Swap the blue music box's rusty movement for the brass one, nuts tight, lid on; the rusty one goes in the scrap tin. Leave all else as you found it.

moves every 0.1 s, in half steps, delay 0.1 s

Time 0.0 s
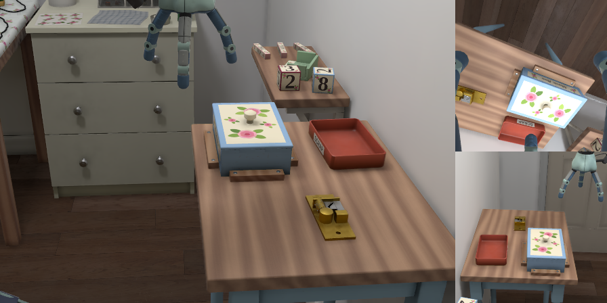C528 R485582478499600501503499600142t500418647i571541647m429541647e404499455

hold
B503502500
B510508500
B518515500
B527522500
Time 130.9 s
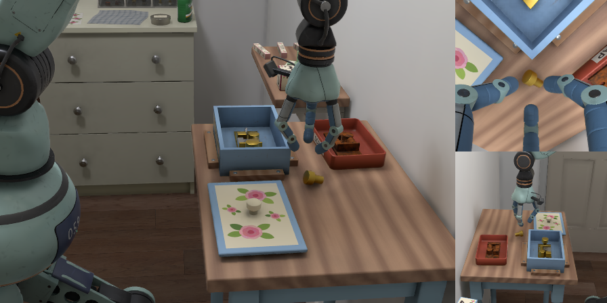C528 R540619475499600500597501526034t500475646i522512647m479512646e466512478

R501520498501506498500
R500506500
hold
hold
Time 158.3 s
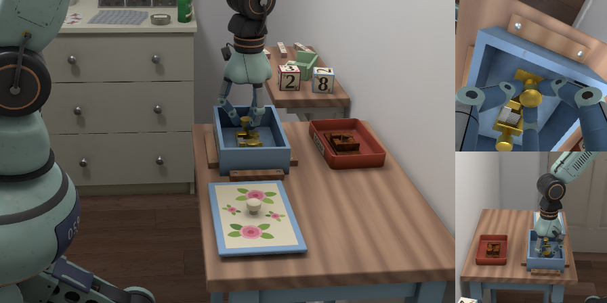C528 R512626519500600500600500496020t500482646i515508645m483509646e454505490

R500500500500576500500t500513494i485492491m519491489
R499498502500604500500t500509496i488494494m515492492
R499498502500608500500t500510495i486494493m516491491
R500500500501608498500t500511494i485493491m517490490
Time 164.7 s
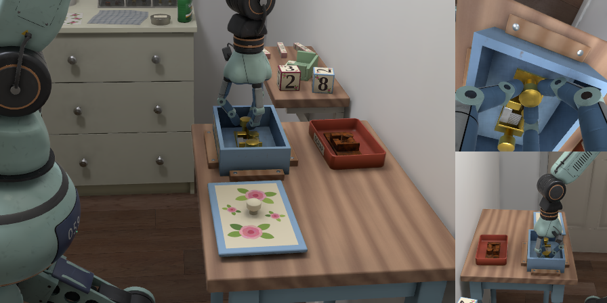C528 R512626519500600500598500478021t500482646i515508646m484510646e454505490

R500498500501606498500t500510495i486494492m513492493
R500498500501610498500t500511495i484493491m515490492
R500498500501610498500t500513494i482491490m517489491
R499498502500612500500m517489490
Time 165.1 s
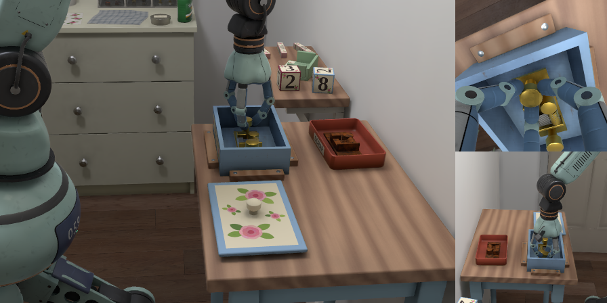C528 R512626518500600500552500415020t500482646i515508646m484510646e454505490

R499498502502610501500
R499498502501608498500
R499498502501610498500t500511495i483492491m515489492
R499498502501608498500t500505498i492496497m507495497
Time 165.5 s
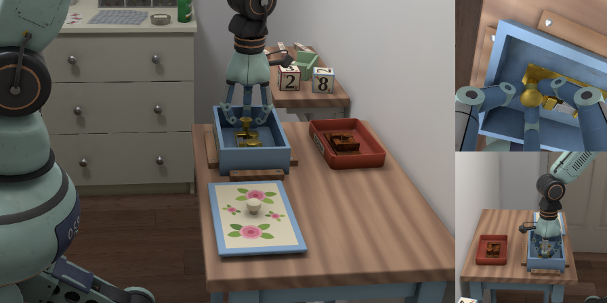C528 R512626518500600500473500404020t500483645i515508646m484511646e454505490

R499498502500610500500t500499500i500501500m499500500
R500500503500578500500t500497500i502501500m498501500
Rt500496500i503502500m496502500
R500500500500474500500i501502499
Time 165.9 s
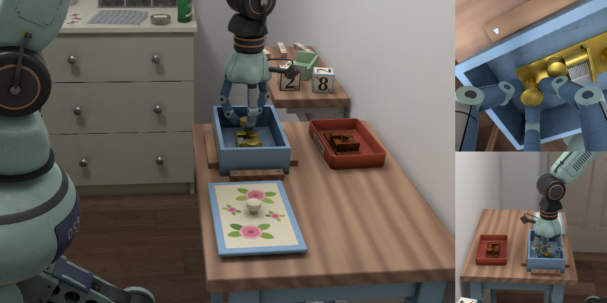C528 R512626519500600500422500438024t500481646i518509647m483512646e454506490

R498500499500424500500
R500500500500398500500m500499500
R500500500500390500500t500499500i502501500m499499500
R500500500499392502500t500498500
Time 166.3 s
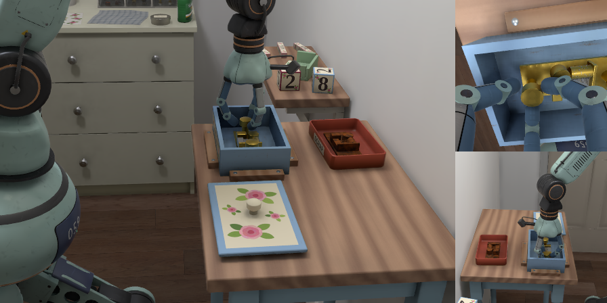C528 R512626519500600500456500410029t500478646i519511646m480513646e454505490

R500500500499392502500
R500500500500390500500t500498501
R500500500500392500500i501501500
R500500500500388500500
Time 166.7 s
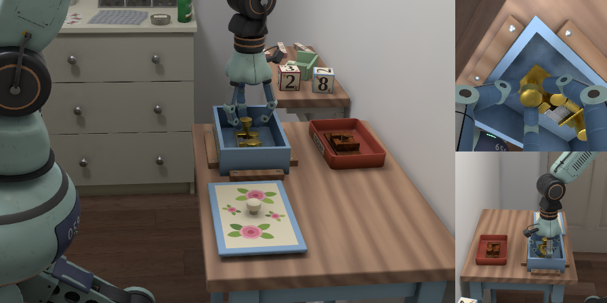C528 R512626519500600500545500410031t500476646i521512646m480512646e454505490

R500500500499388502500t500502500i499499500m501499500
R500500500497392500500t500505500i496498501m503498501
R500500500500394500500t500505500
R500500500500422500500t500505500i496498500m503498500
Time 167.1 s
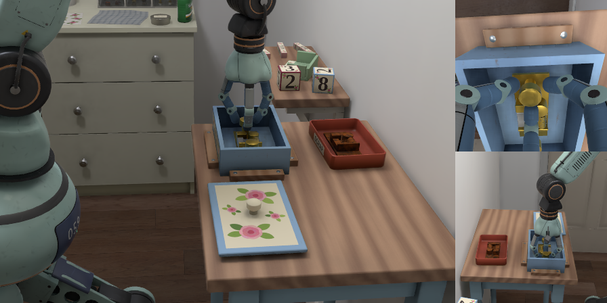C528 R512626519500600500596500473028t500479647i519511647m481511647e454505490

R500500500500468500500t500501499i498499499
Rt500506497i492496496m508496496
R500500500500500500500t500510495i488493493m513493493
R500500500500502500500t500509496i490494495m511494494
R500498500500532500500t500510496i489494495m513493494
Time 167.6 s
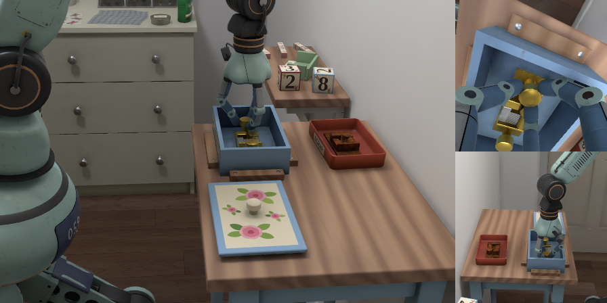C528 R512626519500600500600500497021t500481646i515509645m483510646e454505490

R500498500500576500500t500509496m512493494
R502498501500604500500i489494494
R500498500501610498500t500510496i488493493m513491493
R500498500501608498500t500512495i486492492m515490492
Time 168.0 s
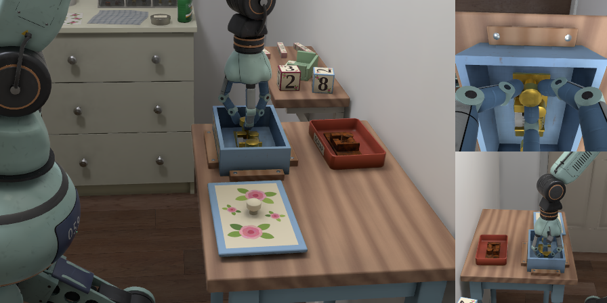C528 R512626519500600500582500442021t500482646i515509645m484510646e454505490

R500498500500608500500t500513494i484491491m517489490
R500498500500612500500
R499498502501610498500
R499498502501610498500
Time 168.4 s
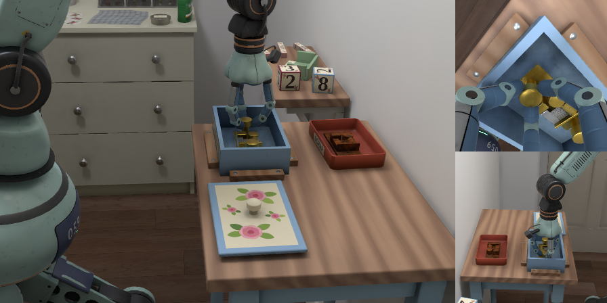C528 R512626518500600500524500403020t500482646i515509645m484510646e454506490

R499498502500610500500t500511494i485491491m515489491
R500498503500608500500t500505498i493496497m507495497
R500498503501608498500t500499500i500501500m499500500
R499498502501574498500t500497500i502501500m497501500
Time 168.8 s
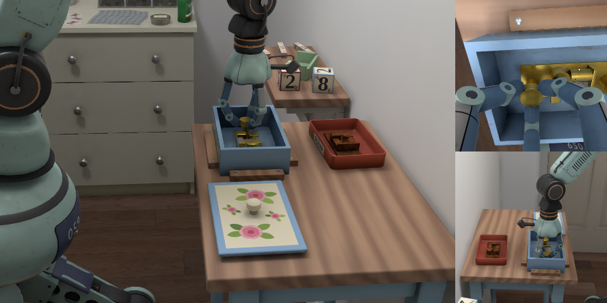C528 R512626518500600500436499423021t500482646i516509646m484511646e454506490

R499500502500530500500t500496500i503502500m496501500
R499500502500476500500
R500500500500424500500
R500500500500398500500
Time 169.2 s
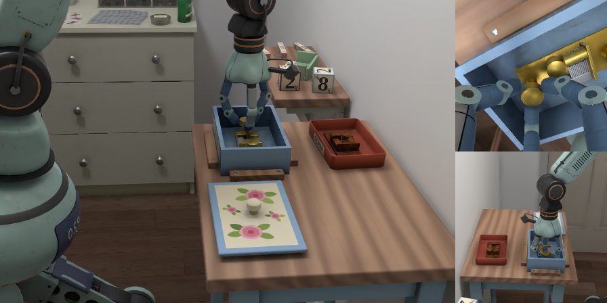C528 R512626519500600500431500428029t500478646i519511646m481512646e454505490

R500500500499390502500t500499500i501500500
R500500500499390502500t500498500i501501500m499500500
R500500500500390500500i502501500
R500500500500392500500t500498501
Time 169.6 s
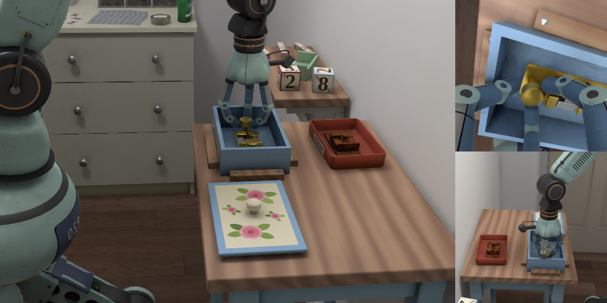C528 R512626519500600500505500400030t500478646i520512646m480512646e454505490

R500500500500388500500t500498501
R500500500499388502500
R500500500499390502500t500502500i499499500m501499500
R500500500500392500500t500505500i497498500m504497500
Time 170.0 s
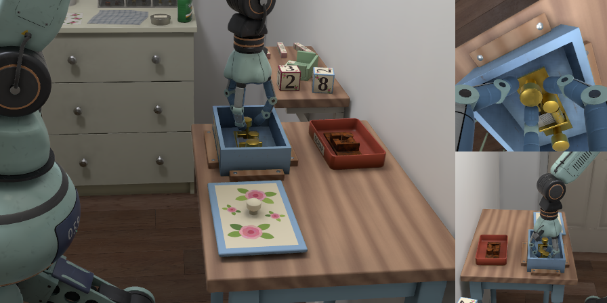C528 R512626519500600500577500436032t500476647i521512646m479512646e454505490

R500500500500392500500
R500500500500424500500t500505500i496498500m504498500
R500500500500466500500t500504500i496498500m504498500
Rt500499500m500501500
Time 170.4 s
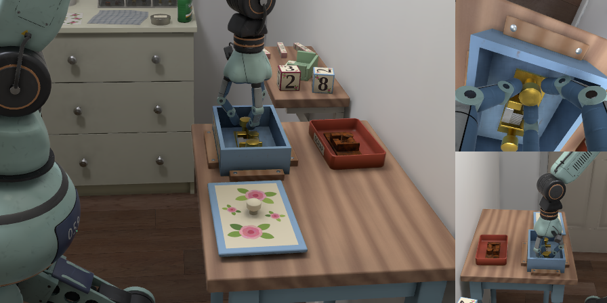C528 R512626519500600500600500496024t500480647i518510646m482510647e454505490

Rt500504498i496498498m506497497
Rt500510495i490494494m513493493
R500502500500532500500t500512495i489493494m514492493
R500500500500576500500
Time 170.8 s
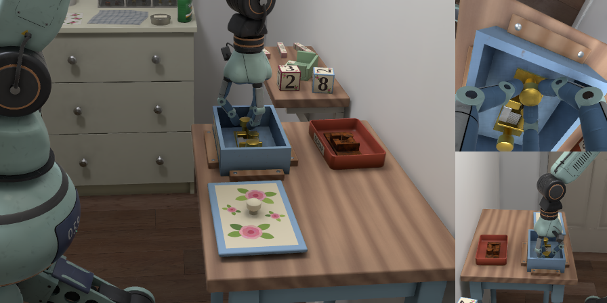C528 R512626519500600500599500487021t500482646i515508645m484510646e454505490

R502500501500602500500i490495495
R502500501500608500500t500511495i488494494m514491493
R500500500501610498500t500513494i486493492m516490491
R500500500501608498500t500514493i484492491m517488490
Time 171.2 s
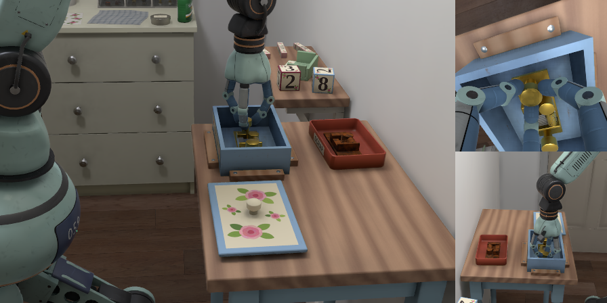C528 R512626519500600500560500420020t500482646i515509645m484510646e454505490

R500500500500608500500
R500500500500610500500
R500500500501610498500
R500500500501610498500t500512494i486492492m516489491
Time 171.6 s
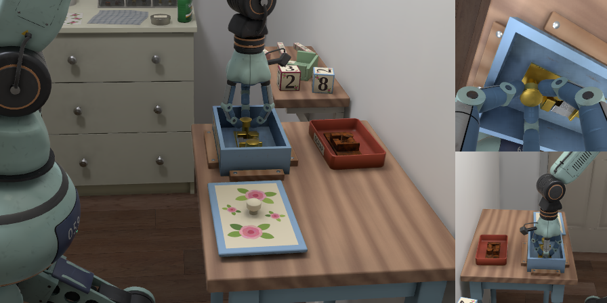C528 R512626518500600500482500402020t500483646i515509645m484510646e454505490

R499500502500608500500t500506498i493496497m507495497
R499500502500610500500t500499500i500501500m499500500
R499500502500576500500t500497500i502501500m497501500
Rt500496500i503502500m496501500
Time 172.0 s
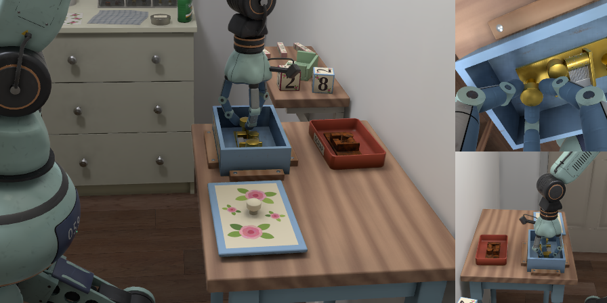C528 R512626519500600500421500438024t500481646i517509646m483511646e454505490

R500500500500474500500m497501500
R500500500500424500500t500498500
R500500500500398500500t500498500
R500500500500392500500t500498500i501501500m499500500
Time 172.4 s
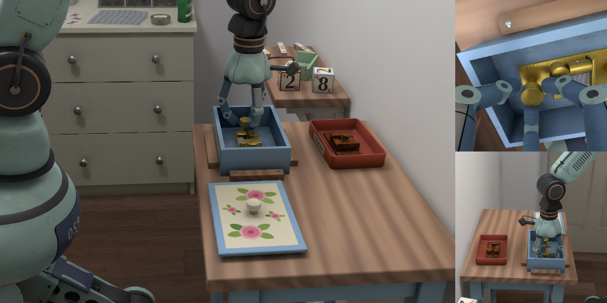C528 R512626519500600500456500410029t500478646i519511646m480512646e454505490

R500500500500390500500
R500500500500392500500t500499500i502501500m499500500
R500500500499392502500t500498501i501501501
R500500500497390500500
